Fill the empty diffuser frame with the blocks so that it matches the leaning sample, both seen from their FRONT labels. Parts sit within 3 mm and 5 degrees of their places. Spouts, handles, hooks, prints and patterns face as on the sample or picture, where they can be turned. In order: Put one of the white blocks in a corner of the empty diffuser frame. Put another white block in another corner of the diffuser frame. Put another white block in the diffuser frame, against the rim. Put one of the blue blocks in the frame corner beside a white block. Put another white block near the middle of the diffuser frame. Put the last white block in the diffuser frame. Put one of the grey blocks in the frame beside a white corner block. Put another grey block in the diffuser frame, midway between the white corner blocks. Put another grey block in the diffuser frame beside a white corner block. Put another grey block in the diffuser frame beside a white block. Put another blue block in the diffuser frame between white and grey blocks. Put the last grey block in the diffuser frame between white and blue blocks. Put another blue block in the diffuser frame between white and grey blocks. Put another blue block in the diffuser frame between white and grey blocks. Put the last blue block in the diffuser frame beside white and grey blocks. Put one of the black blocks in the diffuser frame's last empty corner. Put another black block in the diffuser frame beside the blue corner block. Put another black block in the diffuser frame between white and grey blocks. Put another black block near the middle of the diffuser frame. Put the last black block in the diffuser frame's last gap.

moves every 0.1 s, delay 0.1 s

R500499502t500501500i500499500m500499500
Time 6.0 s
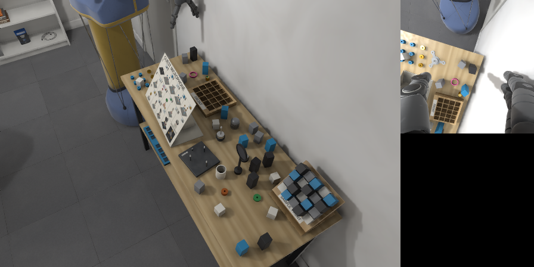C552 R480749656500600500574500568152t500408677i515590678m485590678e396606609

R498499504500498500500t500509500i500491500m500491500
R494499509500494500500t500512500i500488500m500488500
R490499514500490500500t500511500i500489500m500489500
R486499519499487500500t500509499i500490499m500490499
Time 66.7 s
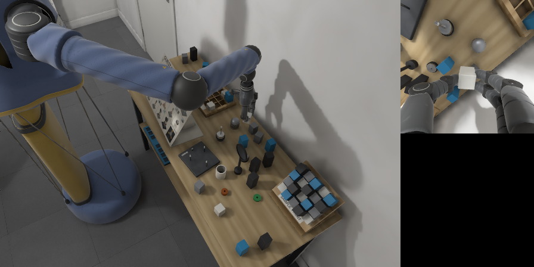C552 R561782499513599496532499595030t500473676i515525678m485525678e492661418

R469499542500484500500e506501517
R469499543500484500500e506501518
R469498543500484500500e506502519
R468499542500484501500e506501520
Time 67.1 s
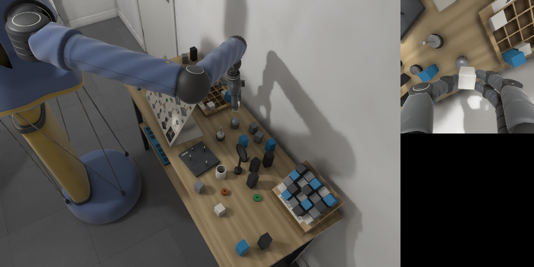C552 R548782518515599499507500600030t500473676i515525678m485525678e494661425

R469498542501484501500
R469498543501483500500
R468499542500483500500
R469500542500484501500e506503529
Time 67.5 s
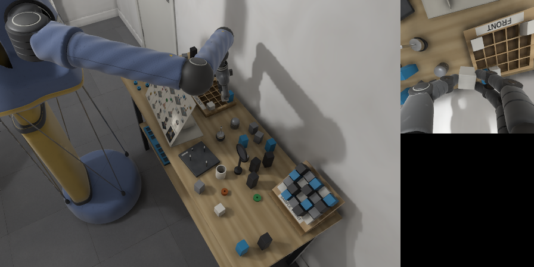C552 R534782537514599503482499598030t500473676i515525678m485525678e497662434

R470502542500484500500e505504528
R472505539500485500500e504507527
R474508534500487500500e503508525
R480507527501490500500e502507521
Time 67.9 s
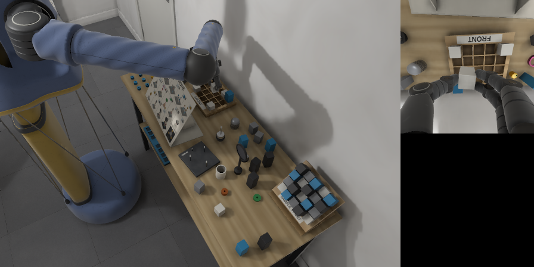C552 R522785555513599506459500591030t500473676i515525678m485525678e500663448

R485504519501493500500e501505514
R491501509
R497499503500499500500
hold
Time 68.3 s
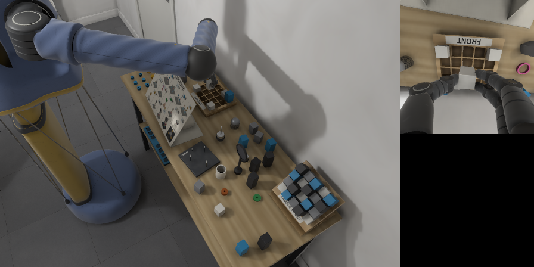C552 R517787561512599508451499587030t500473676i515525678m485525678e500665454

hold
R498504501500499500500
R497511501
R498518500
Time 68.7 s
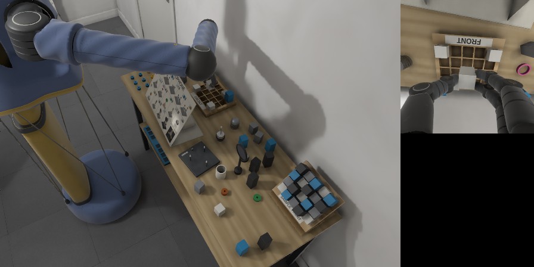C552 R517788562512599508450499587030t500473676i515525678m485525678e500665455

R499522500
R499522501
R498520501
R498517500e499509504
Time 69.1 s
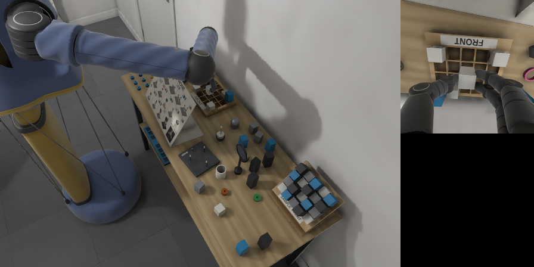C552 R517799562512599507450500587030t500473676i515525678m485525678e500671456

R499514500
R499510500
R498508501
R499506501
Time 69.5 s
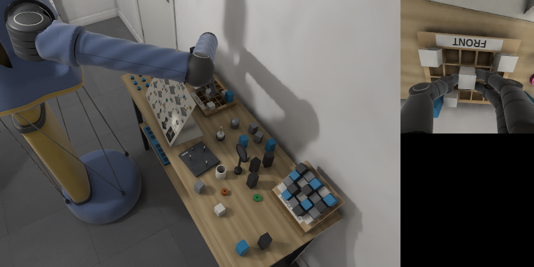C552 R517805562512599507450500587030t500473676i515525678m485525678e499675457

R499506500
R498506500
R498505501
hold
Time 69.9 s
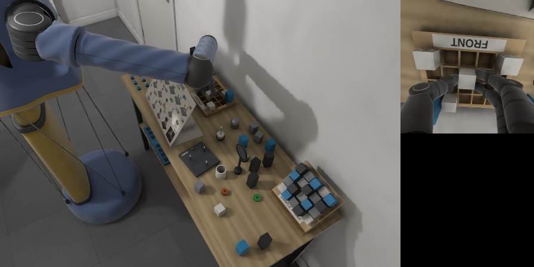C552 R517808562512599507450499587030t500473676i515525678m485525678e499677458

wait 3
Rt500518494i500486496m500485495
Rt500506499i500495499m500495499
Rt500499500i500501500m500501500
Rt500498500i500502500m500502500
R499500500t500497500i500503500m500503500
Rt500497500i500504500m500504500
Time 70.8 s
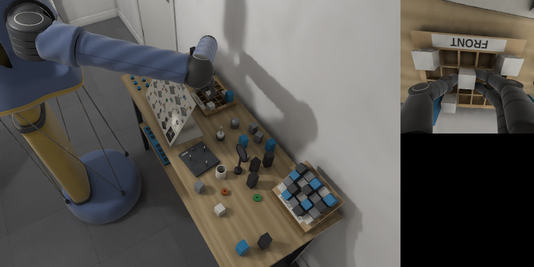C552 R517809562512599508450499587034t500470677i515527678m485526679e499677458

hold
Ri500503500m500504500
hold
hold
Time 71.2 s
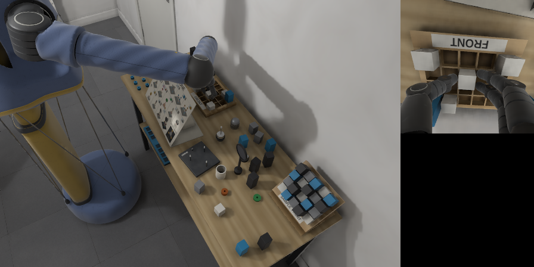C552 R517809562512599508450499587040t500467677i515530678m485530679e499677458

R499496501t500497500i500504500m500504500
R499487501t500495500i500505500m500505500
R499476498
R502468488
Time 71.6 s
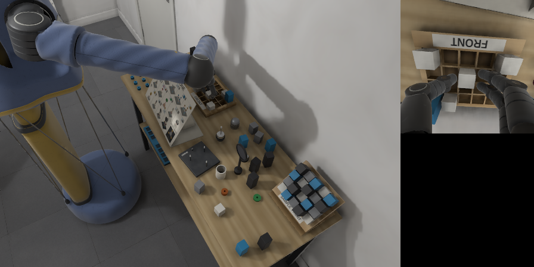C552 R517807562512599508450499587046t500465677i515534678m485534679e499676458

R507465477500499501500e501478475
R511469465e499477468
R513474457499499501500e496482461
R513478453499499501500e493487457
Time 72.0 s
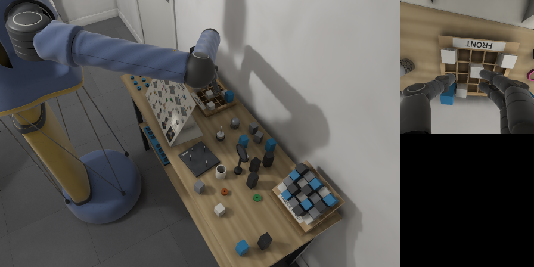C552 R520793552512599508450499586051t500462677i515536678m485536679e499667446

R511479453499499502500e491487457
R510478453499499501500e490486459
R509478454499499501500e489486461
R507478453499499501500e487488461
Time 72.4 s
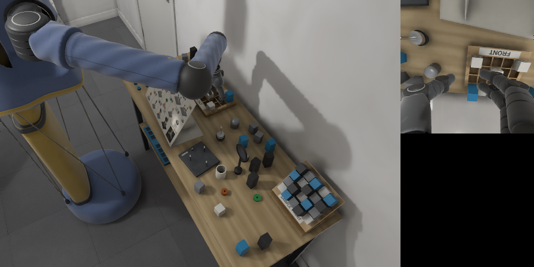C552 R526784531510599507448499585051t500462677i515536678m485536679e495660427

R506477453499498501500e485488460
R505479451e484488462
R504479451498499501500
R502479452498499502500
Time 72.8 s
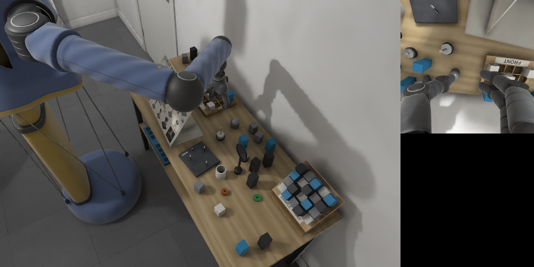C552 R529775509509599507446499584051t500462677i515536678m485536679e488654408

R501479452
R499480452499499501500
R498480451499498501500
R498479451
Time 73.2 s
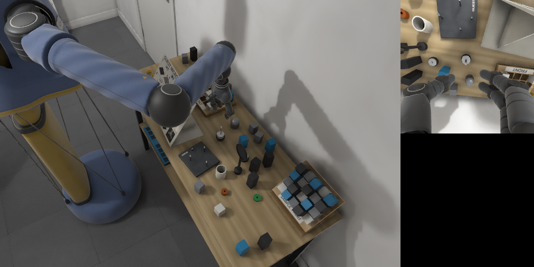C552 R530766487507600506445499583051t500462677i515536678m485536679e478650390

R497480452499499501500
R497482451498499501500e475491471
R497485451498499501500e475491472
R496493450499499502500
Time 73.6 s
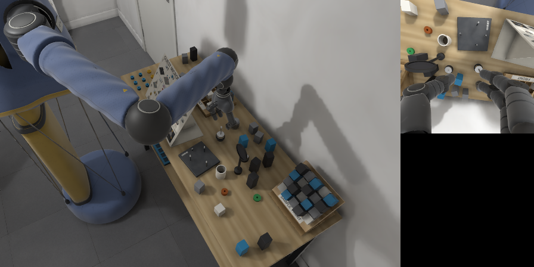C552 R529758465506600505443499582051t500462677i515536678m485536679e466646375

R496503449499499502500
R497515452499499501500
R497525457498499500500
R497530459498499500500
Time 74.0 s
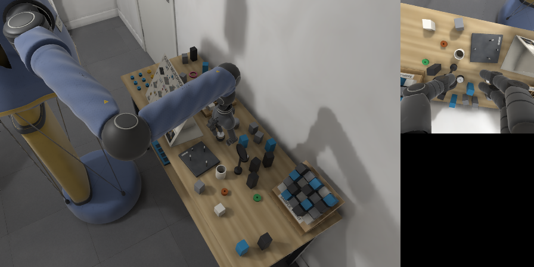C552 R528760443503600504441498581051t500462677i515536678m485536679e454647363

R497531459499499501500
R497530459
R496530459499499500500
R496530459
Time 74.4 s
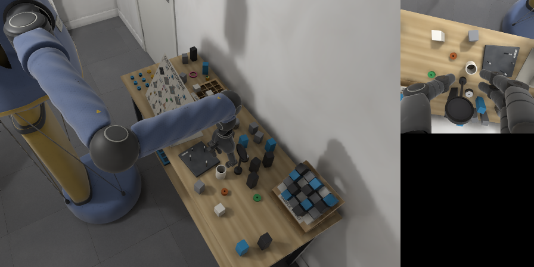C552 R527774424502600503440499580051t500462677i515536678m485536679e447651357

R497530458499499500500
R497530458499499500500
R497530460499499500500e494503496
R496529461499499500500e497503498
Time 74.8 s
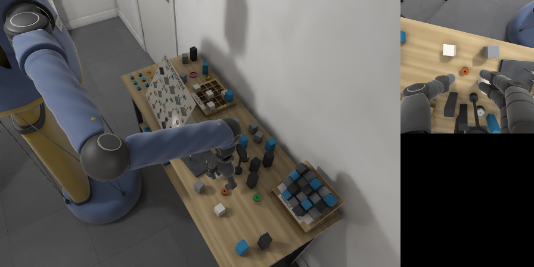C552 R526788405500600502439499579051t500462677i515536678m485536679e442654354

R497526464499499500500e499505500
R497520471
R497514480
R498506490
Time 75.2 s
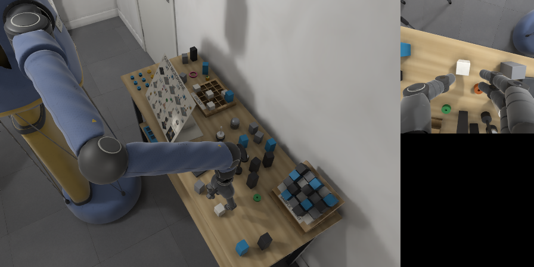C552 R525801389499600501438499578051t500462677i515536678m485536679e441655353

R498500497
hold
hold
R499498501500499500500
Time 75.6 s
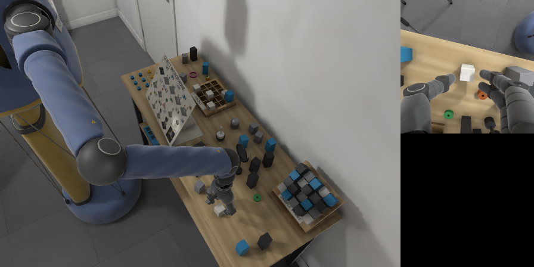C552 R525803386500600501438499578051t500462677i515536678m485536679e440656352

hold
R499503501500502500500
R499510500500506500500
R499514500500506500500t500503499i500498499m500497499
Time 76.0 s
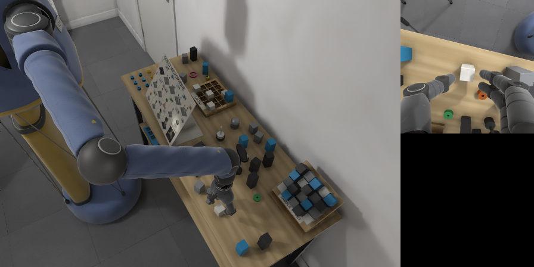C552 R525804386500600501438499579051t500462677i515536678m485536679e441656353

R499514501t500507499i500494499m500494499
R499510501t500503499i500498499m500497499
R498506501t500507499i500494499m500494499
Rt500498501i500501501m500501501
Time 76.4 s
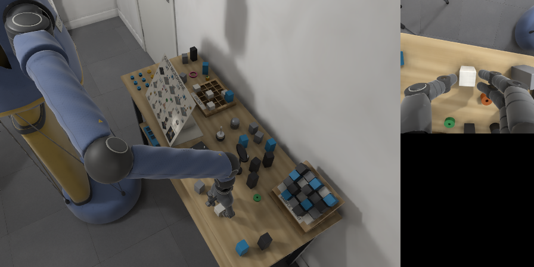C552 R526810386499600501442499582043t500467676i515533677m485532678e444658355

R498500500t500498501m500502501
hold
R499498501t500505500i500495500m500495500
Rt500505500
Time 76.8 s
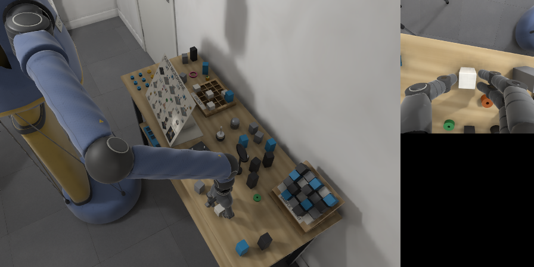C552 R525811386500600501442499582045t500466677i515533678m485533678e444659355

Rt500505500
Rt500505500i500495500m500494500
Rt500505500i500495500m500495500
Rt500501500i500499500m500499500
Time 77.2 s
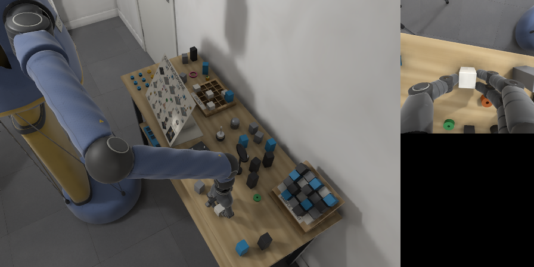C552 R525811386500600501442499582033t500471677i515527678m485527679e444659355

Rt500509497i500493498m500493498
Rt500518493i500487495m500486495
Rt500525490i500481493m500481493
hold
R499493503i500481494m500481494
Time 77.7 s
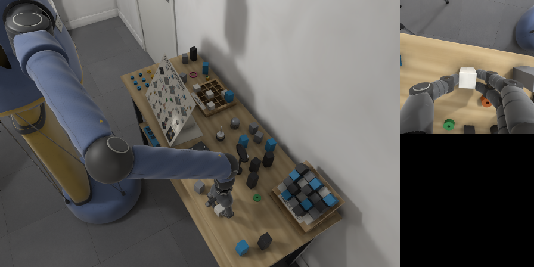C552 R525811386500600501442499582030t500473676i515526678m485526678e444659355

R499484507
R498476515
R497471527
R498468537500501500500
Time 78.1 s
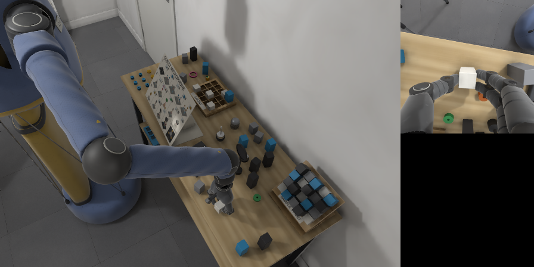C552 R525806389500600501442499582030t500473676i515526678m485526678e442657354

R499466543e510493506
R498467546
R499467549
R498469548500501501500
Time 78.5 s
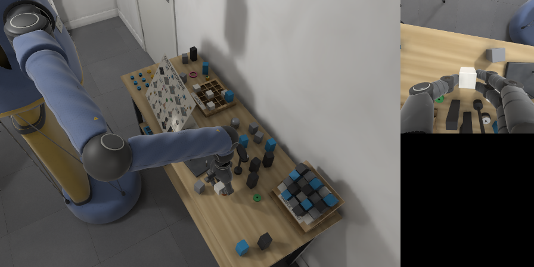C552 R525792407501600501443500582030t500473676i515526678m485526678e444654355

R497472548
R498472549
R498472549500501500500e522494518
R497472549e524493520
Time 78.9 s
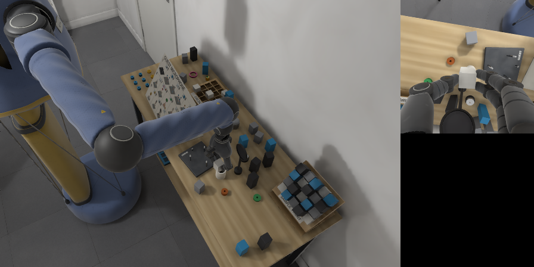C552 R525780428500600501444499583030t500473676i515526678m485526678e451653360

R497473548e522493520
R498473548e524494521
R498472549500501501500e525493524
R498472549e525492527
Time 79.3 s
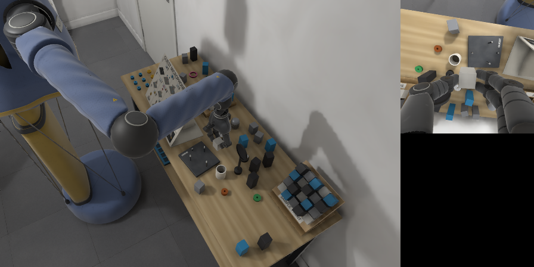C552 R524768450501600501445500583030t500473676i515526678m485526678e461649369

R497473548500501500500e523492526
R497473548500501500500e523490528
R497473549e524484532
R497481550e525475536
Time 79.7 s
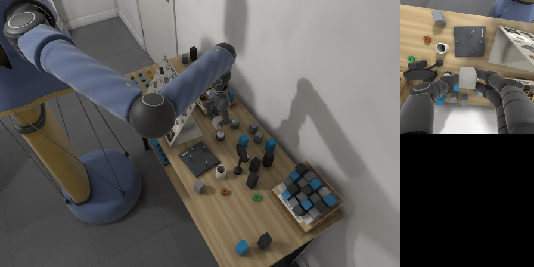C552 R524756471501600500446500584030t500473676i515526678m485526678e472644381

R498495551500501500500e526478541
R498509552e526492543
R497517551500501500500e524503542
R497519551501501500500e522508542
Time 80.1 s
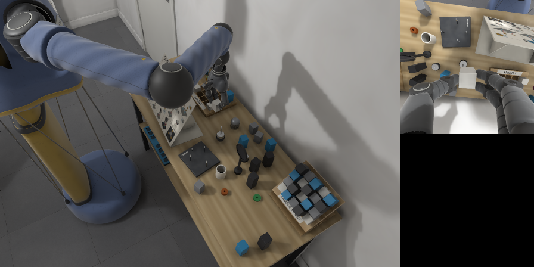C552 R523754494500600500447500585030t500473676i515526678m485526678e483636400

R498519551501501500500
R497518551
R497518551
R497518551501501499500e515512547
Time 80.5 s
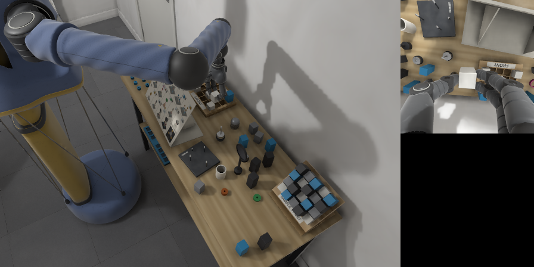C552 R523763517500600500448500586030t500473676i515526678m485526678e493640421

R497518551
R497518551
R497518551501501500500
R497519551
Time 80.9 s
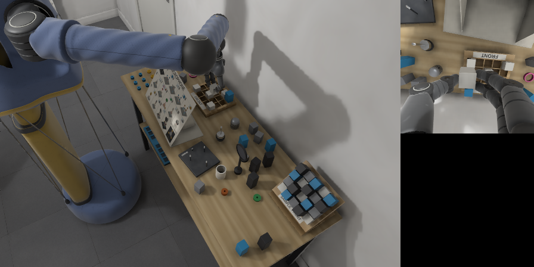C552 R522772539500600500449500586030t500473676i515526678m485526678e499645442

R497519551500501499500e505517551
R497518549e503514551
R497516547e500514545
R498513540e499515539
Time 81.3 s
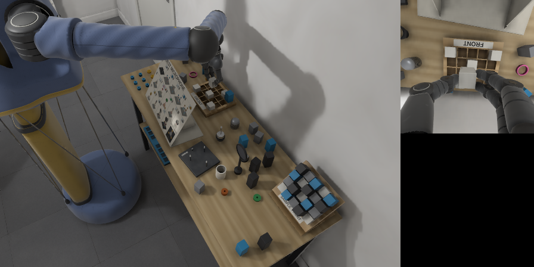C552 R522781562499600500450500587030t500473676i515526678m485526678e502652465

R498510529501501499500e499512530
R498505518
R498501507
hold
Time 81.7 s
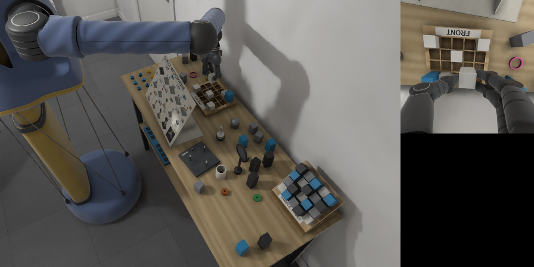C552 R522787575500600500451500587030t500473676i515526678m485526678e501656478

hold
hold
R499505501
R500512502
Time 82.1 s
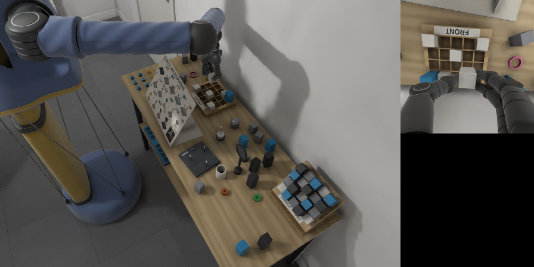C552 R522787576500600501451499587030t500473676i515526678m485526678e501656478

R499518501
R499521501
R498522500
R499520500
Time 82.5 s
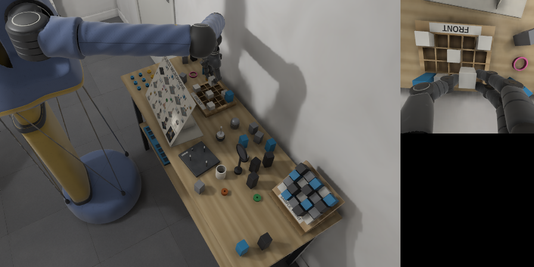C552 R522795576500600501451499587030t500473676i515526678m485526678e501662480

R499517501
R498514501
R498510501
R499507501
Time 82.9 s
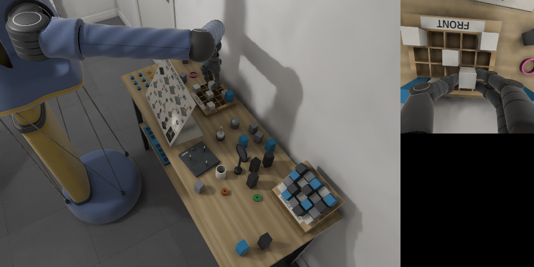C552 R522803576500600501451499587030t500473676i515526678m485526678e500667482

R499506500e499504505
R498506500
R498505500
R499505500
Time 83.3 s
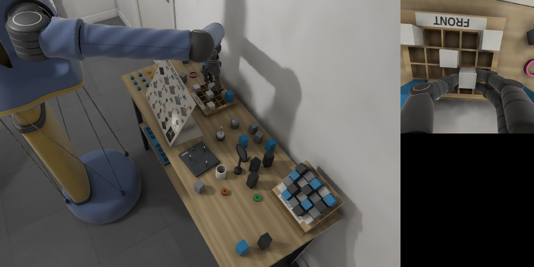C552 R522807576500600501451499587030t500473676i515526678m485526678e500669483

R499503500
hold
hold
Rt500512496i500491497m500490497
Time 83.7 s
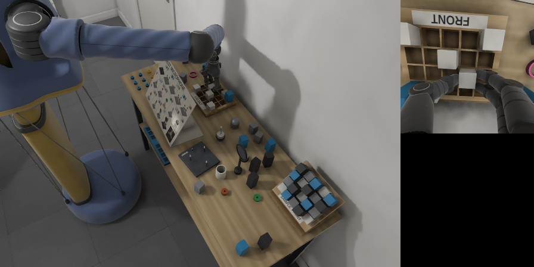C552 R522809576500600501451499587030t500473676i515526678m485526678e499670483

Rt500499500i500499500m500499500
Rt500499500i500501500m500501500
Rt500498500i500503500m500503500
Rt500497500i500504500m500504500
hold
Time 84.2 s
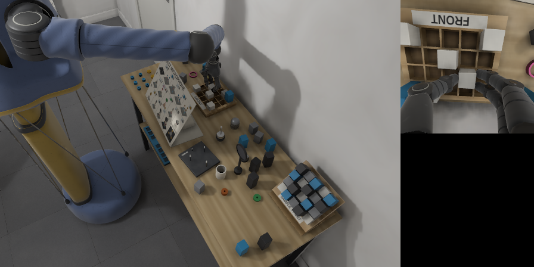C552 R522809576500600501451499587034t500471676i515528678m485527678e499670483

R499498501m500503500
Rt500499500i500501500
R499492500t500494500i500506500m500506500
R499482500
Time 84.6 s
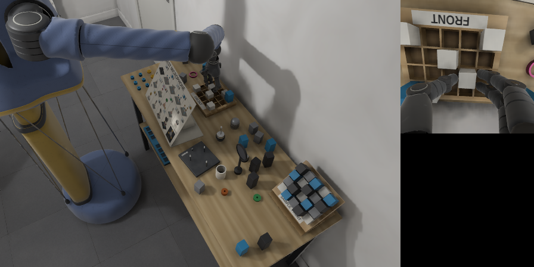C552 R522809576500600501451499587040t500468677i515530678m485531678e499670483

R495474506500501500500
R488469516500502500500
R482471527499504500500m500501500e499488522
R477478536499505500500e496493530
